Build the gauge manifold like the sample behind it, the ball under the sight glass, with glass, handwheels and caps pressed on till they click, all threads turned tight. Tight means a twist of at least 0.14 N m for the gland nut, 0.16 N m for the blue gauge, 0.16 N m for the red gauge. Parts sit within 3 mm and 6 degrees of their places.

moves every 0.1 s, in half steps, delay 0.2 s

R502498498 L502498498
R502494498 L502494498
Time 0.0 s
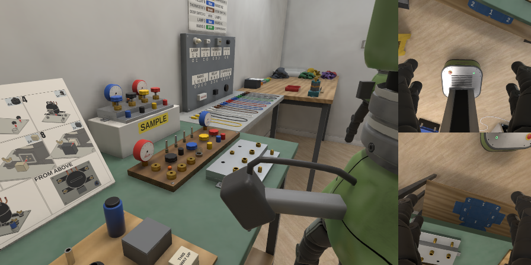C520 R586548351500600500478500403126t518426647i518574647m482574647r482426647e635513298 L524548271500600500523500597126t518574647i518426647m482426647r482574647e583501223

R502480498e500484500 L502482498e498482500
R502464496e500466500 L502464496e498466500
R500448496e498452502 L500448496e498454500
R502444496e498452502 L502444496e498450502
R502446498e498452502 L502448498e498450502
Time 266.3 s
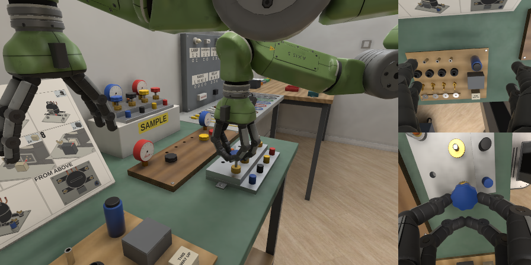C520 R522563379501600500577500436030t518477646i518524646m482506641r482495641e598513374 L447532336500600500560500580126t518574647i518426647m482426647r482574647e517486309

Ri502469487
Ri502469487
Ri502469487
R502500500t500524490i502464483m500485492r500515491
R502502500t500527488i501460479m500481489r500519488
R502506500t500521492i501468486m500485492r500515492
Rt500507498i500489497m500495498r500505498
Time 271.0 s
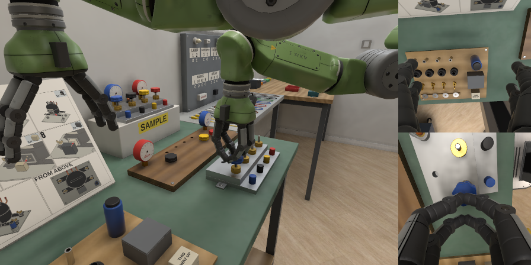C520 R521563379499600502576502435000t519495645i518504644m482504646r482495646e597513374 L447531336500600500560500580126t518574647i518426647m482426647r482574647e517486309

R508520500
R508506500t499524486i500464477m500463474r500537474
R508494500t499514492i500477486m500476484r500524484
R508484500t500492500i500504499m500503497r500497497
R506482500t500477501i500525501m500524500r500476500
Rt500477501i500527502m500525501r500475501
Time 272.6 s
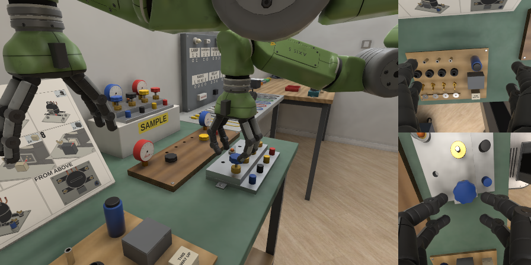C520 R521560379500600500579500439045t518469646i518531647m482531646r482469646e597512374 L447532336500600500560500580126t518574647i518426647m482426647r482574647e517486309

R404530556500404502500
R402534556500400502500
R406534554502402502500
R413532553502406504500
R429530542500424504500
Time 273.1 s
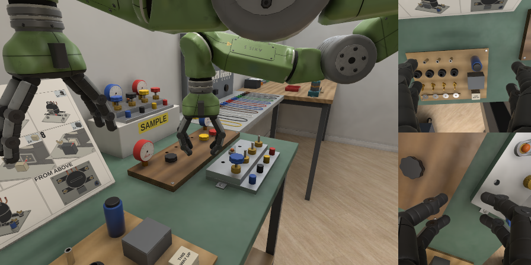C520 R500564391501600500600499507045t518469646i518531647m482531646r482469646e575505379 L446532336500600500560500580126t518574647i518426647m482426647r482574647e517486309

R448526531500444504500
R473516516500470504500
hold
R502500500502498502500
hold
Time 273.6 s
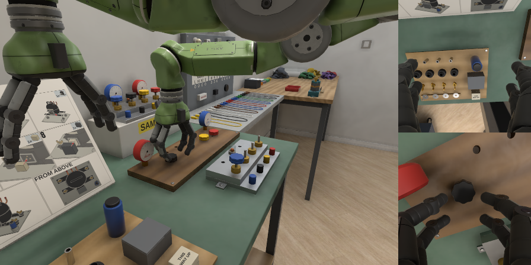C520 R483571401501600500579500561045t518469646i518531647m482531646r482469646e558495385 L446532336500600500560500580126t518574647i518426647m482426647r482574647e517486309

hold
R504508500500506502500
R502516500500510502500
R504520500500508500500
R502516498500504500500t500502500i500497500m500497500r500503500
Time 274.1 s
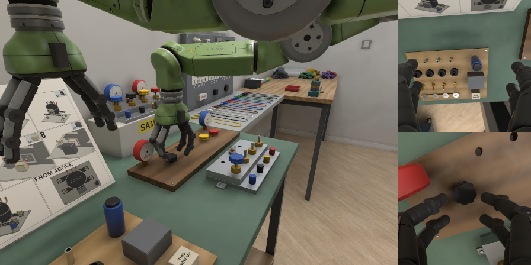C520 R483572401500600500579500561045t518469646i518531647m482531646r482469646e558496385 L447532336500600500560500580126t518574647i518426647m482426647r482574647e517486309

R504512498t500507500i500492500m500492500r500508500
Rt500511500i500488500m500488500r500512500
Rt500511500i500489500m500489500r500511500
Rt500503499i500493498m500494498r500506498
Rt500510495i500481492m500487494r500513494
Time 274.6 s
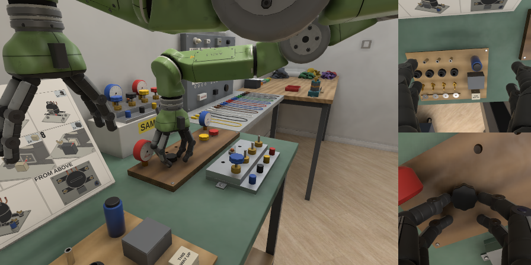C520 R483576401500600500581500558034t518475646i518525647m482524647r482476647e557496385 L446532336500600500560500580126t518574647i518426647m482426647r482574647e517486309

Rt500518492i500470486m500479489r500521489
Rt500520492i500472488m500481491r500519491
Rt500523492i500471488m500487495r500513495
hold
hold
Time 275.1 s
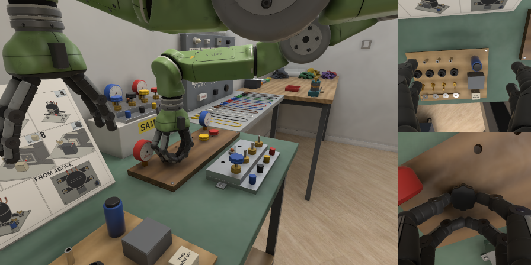C520 R483576401500600500581500558031t518475646i518522646m482506640r482494640e557496385 L446532336500600500560500580126t518574647i518426647m482426647r482574647e517486309

Ri500470487
R504496500
R516478499500496500500
R532458498500488500500
R566454494500474500500
R597460490500462500500
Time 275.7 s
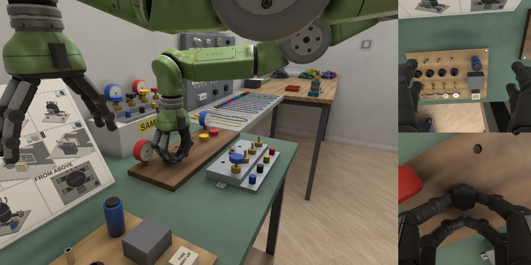C520 R484574401500600500581500559030t518476646i518523646m482506641r482494641e559497384 L446532336500600500560500580126t518574647i518426647m482426647r482574647e517486309

R617468487498456498500
R619472487498452498500
R619476489500452498500
R617478489500452498500
R617478487500452498500
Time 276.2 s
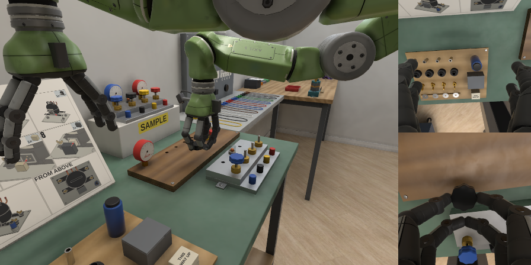C520 R506564398499600500558501581030t518476646i518523646m482506641r482494641e582505380 L447532336500600500560500580126t518574647i518426647m482426647r482574647e517486309

R613482487500454496500
R593496490500462496500
R569510492500472498500
R536512496500486498500
R514506499
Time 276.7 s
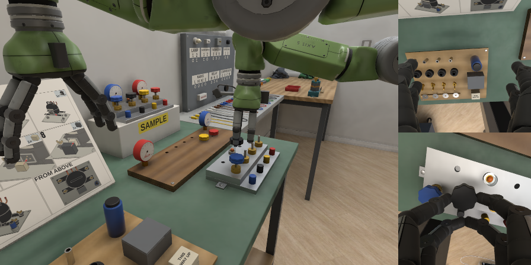C520 R533560396499600500523500597030t518476646i518523646m482506641r482494641e608507375 L447532336500600500560500580126t518574647i518426647m482426647r482574647e517486309

hold
hold
R502504500500494500500
R504510500500490500500
R504512500
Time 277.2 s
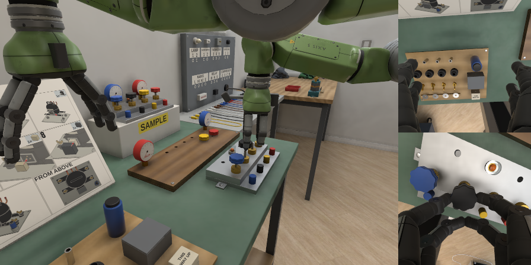C520 R538561395500600500517500599030t518476646i518523646m482506641r482494641e612507374 L446532336500600500560500580126t518574647i518426647m482426647r482574647e517486309

R504510500
R502510500
R502508500
R502504500
hold
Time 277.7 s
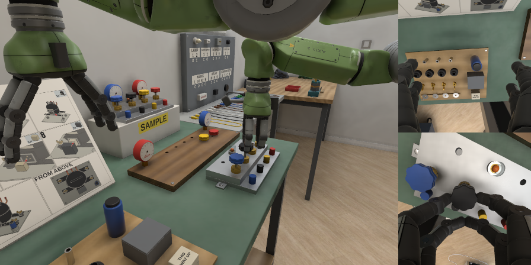C520 R538564395500600500512500599030t518476646i518523646m482506641r482494641e612507373 L447532336500600500560500580126t518574647i518426647m482426647r482574647e517486309

hold
R502502500t500525490i500466485m500485492r500515492
R502504500t500521492i500471488m500486493r500514493
R502504500t500507498i500489497m500495498r500505498
Rt500499500i500501500m500501500r500499500
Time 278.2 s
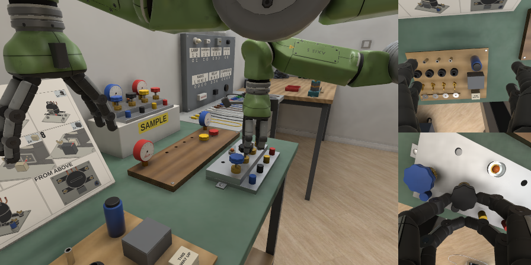C520 R538565395500600500512500599030t518476646i518523646m482505641r482494641e612508373 L447532336500600500560500580126t518574647i518426647m482426647r482574647e517486309

Rt500499500i500501500m500501500r500499500
Rt500498500i500501500m500502500r500498500
Rt500498500i500501500m500502500r500498500
Rt500494500i500505500m500508501r500492501
Rt500493500i500507500m500518504r500482504
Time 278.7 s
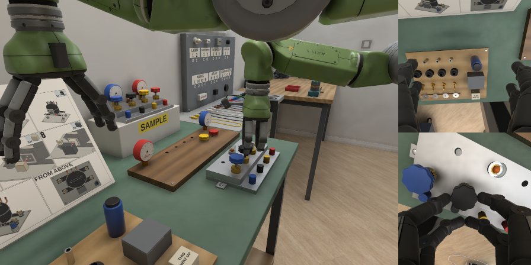C520 R538566396500600500512500599036t518474646i518525647m482508641r482492641e612508373 L447532336500600500560500580126t518574647i518426647m482426647r482574647e517486309

Rt500495500i500505500m500518504r500482504
Rt500499500i500502500m500514503r500486503
R502498498t500502501m500508502r500492502
R502490498t500502500
R502482500m500503501
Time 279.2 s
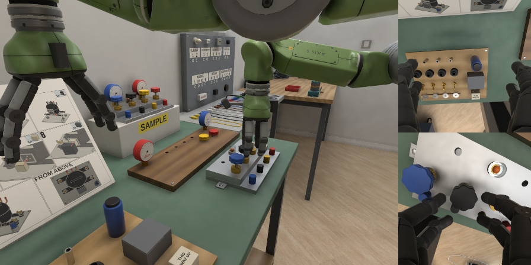C520 R538566396500600500512500599048t518467646i518531647m482527646r482473646e612508373 L447532336500600500560500580126t518574647i518426647m482426647r482574647e517486309

R502476500r500499500
R502478500t500503500i500497500m500497500r500503500
R502484498t500508500i500491500m500491500r500509500
R502490500t500512500i500488500m500487500r500512500
Rt500512500i500488500m500487500r500512500
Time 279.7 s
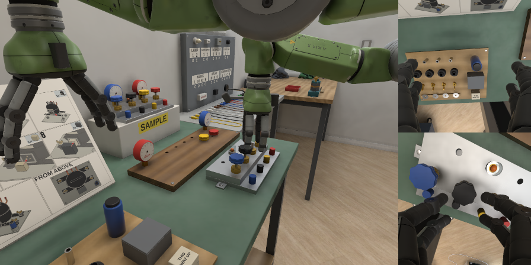C520 R538561395500600500512500599043t518471646i518530647m482529647r482471647e612507373 L447532336500600500560500580126t518574647i518426647m482426647r482574647e517486309

Rt500512500i500487500m500488500r500512500
Rt500503499i500494498m500494498r500506498
Rt500510496i500484493m500484493r500516493
Rt500504500i500496500m500496500r500504500
Rt500502501i500500502r500500502
